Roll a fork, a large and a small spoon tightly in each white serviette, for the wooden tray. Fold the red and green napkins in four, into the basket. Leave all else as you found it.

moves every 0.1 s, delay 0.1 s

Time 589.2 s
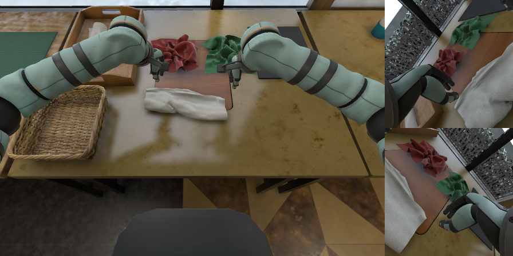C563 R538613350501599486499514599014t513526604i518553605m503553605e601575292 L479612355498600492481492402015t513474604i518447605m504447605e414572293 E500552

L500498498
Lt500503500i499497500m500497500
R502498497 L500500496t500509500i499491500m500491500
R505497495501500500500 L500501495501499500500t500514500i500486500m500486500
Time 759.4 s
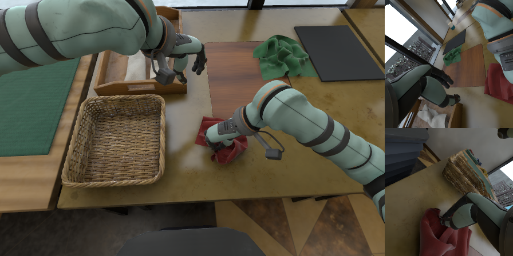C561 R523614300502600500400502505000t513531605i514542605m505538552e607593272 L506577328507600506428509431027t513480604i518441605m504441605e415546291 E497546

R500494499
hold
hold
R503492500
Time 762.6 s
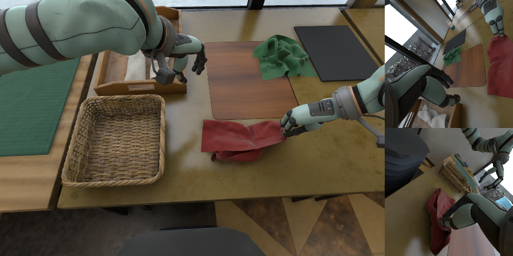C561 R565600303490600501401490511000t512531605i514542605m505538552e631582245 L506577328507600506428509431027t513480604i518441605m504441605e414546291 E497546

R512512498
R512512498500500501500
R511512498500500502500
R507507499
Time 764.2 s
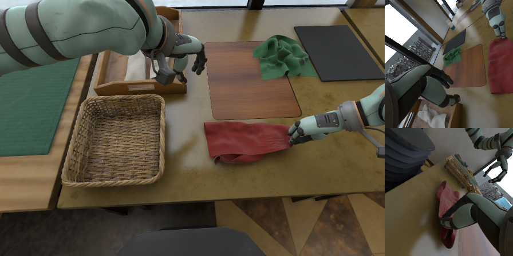C561 R572609302491600501401491511000t512531605i514542605m505538552e631584239 L506577328507600506428509431027t513480604i518441605m504441605e414546291 E497546

R504505498500500494500
R503504498500500494500
R501502499
hold
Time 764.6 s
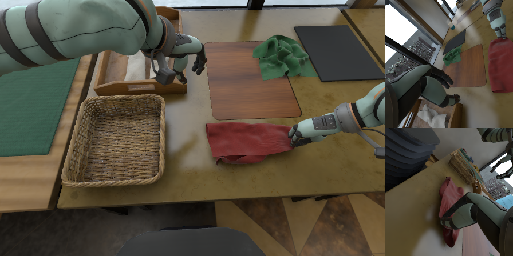C561 R574612302500600501401499511000t512531605i514542605m505538552e632583240 L506577328506600506428509431027t513480604i518441605m504441605e414546291 E497546

R500499499
hold
hold
hold
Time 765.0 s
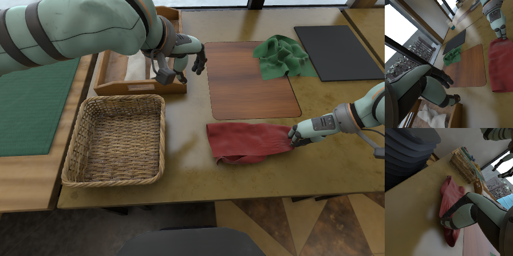C561 R574612302500600501401500511000t512531605i514542605m505538552e632583240 L506577328507600506428509431027t513480604i518441605m504441605e414546291 E497546

R499498499t501513495i502487494m500500501
Rt501500499i500502500m500499504
Rt500486500i498519501m500499508
Rt500480500i495524500
Rt500481500i497523499m500500505
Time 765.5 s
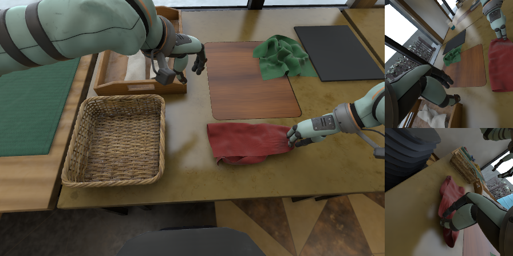C561 R574612302500600501401500511013t513521605i514556606m505537559e632583240 L506577328507600506428509431027t513480604i518441605m504441605e414546291 E497546

Rt500489499i499512499m500500503
Rt500496500
Rt500499500i500501500
hold
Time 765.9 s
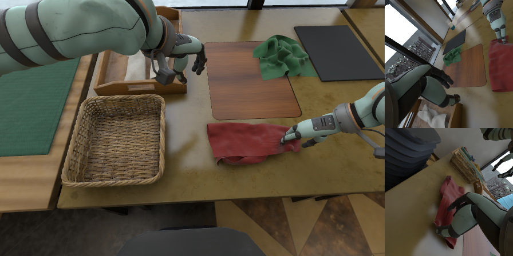C561 R574612302500600501401500511029t513511605i513568605m505537562e632583240 L506577328507600506428509431027t513480604i518441605m504441605e414546291 E497546

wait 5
R500492499499501499500e500499504
R500485499499502499500e502494505
R500483499500503500500
R501483499500504500500
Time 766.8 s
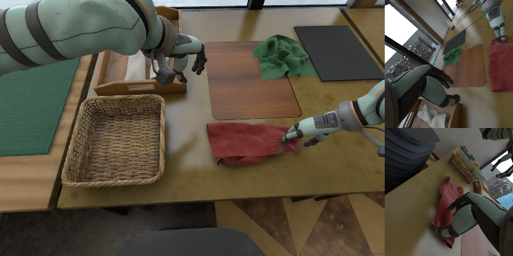C561 R574608302500600500401500513029t513511605i513568605m505537562e633580241 L506578328507600506428509431027t513480604i518441605m504441605e414546291 E497546

R501483499500508500500
R501484500500513500500
R501485501500515500500
R501484501500516500500
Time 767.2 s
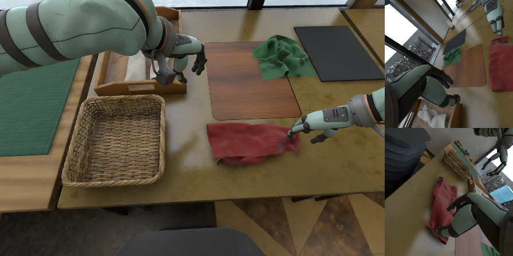C561 R575602303500600500404501528029t513511605i513568605m505537562e635576239 L506578328507600506428509431027t513480604i518441605m504441605e414546291 E497546

R501484500500516500500
R500484500500516500500
R500485500500516500500e503493498
R500486500500514500500
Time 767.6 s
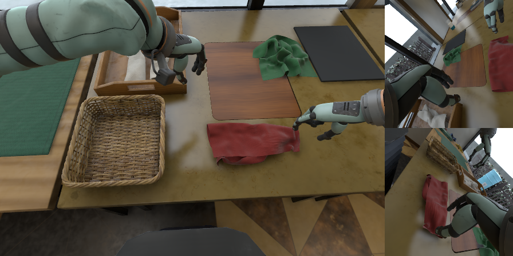C561 R576595303500600499414501550029t513511605i513568605m505537562e638572237 L506578328507600506428509431027t513480604i518441605m504441605e414546291 E497546

R500490500500509500500
hold
hold
hold
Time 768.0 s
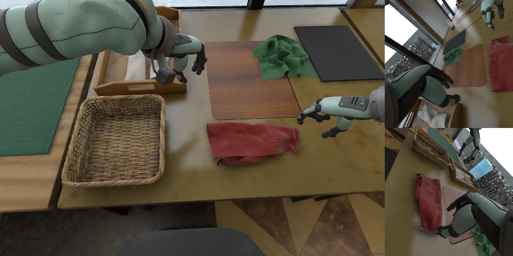C561 R576593303500600499420501560029t513511605i513568605m505537562e638570236 L506577328507600506428509431027t513480604i518441605m504441605e414546291 E497546

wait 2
Rt500498501i500503501m500500504
Rt500491501i501510501m499501518
Rt500484500i503514501m498519536
Rt500482498i505517498m498546537
Rt500487498m499546525
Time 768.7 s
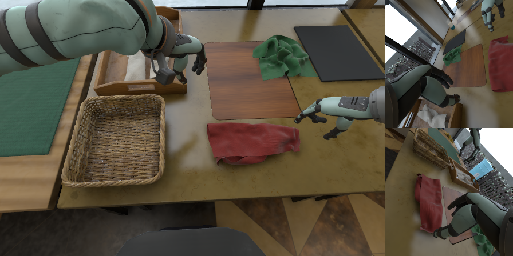C561 R576593303500600499420501560050t513499605i515580606m504544590e638570236 L506577328507600506428509431027t513480604i518441605m504441605e414546291 E497546

Ri502506498m500534508
Rt500497499m500517500
hold
B500499500
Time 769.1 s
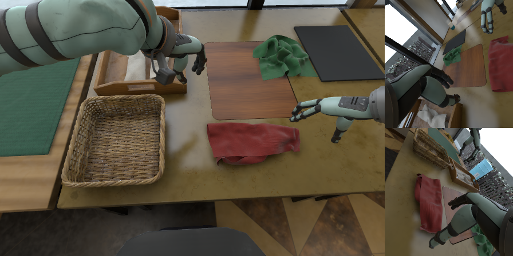C561 R576593303500600499420501560081t512490603i518586605m503587606e638570236 L506577328507600506428509431027t513480604i518441605m504441605e414546291 E497546

B500492500
B500479500
B500464500
B499452501
